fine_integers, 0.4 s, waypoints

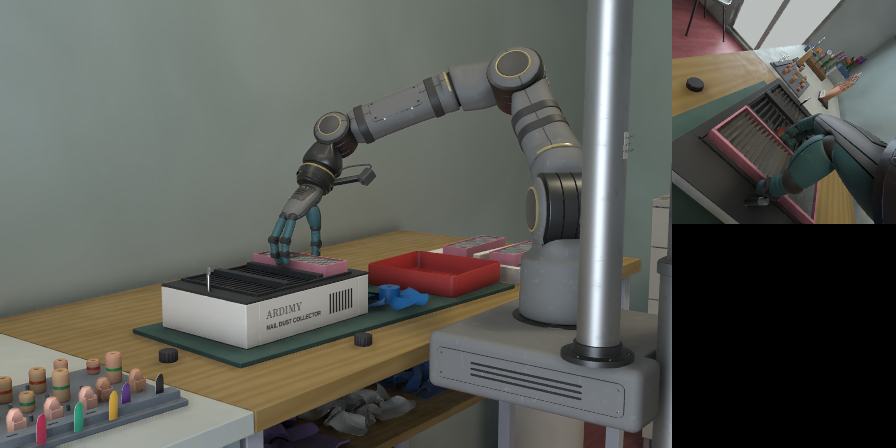R 466 124 104, 0 0 -100, 4 100 0, 61, tips 13 3 105, 18 77 105, 4 77 106. Base. Camera -517 1225 385, 63 -76 -15, -77 -63 -1
46643,12358,10405,-628,-31395,10,6076,1271,349,10479,1806,7672,10535,380,7698,10556,0,0,0

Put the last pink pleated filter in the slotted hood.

46682,12208,10128,-632,-31395,0,6317,1279,84,10388,1802,7693,10534,383,7735,10558,-4,-2,-1
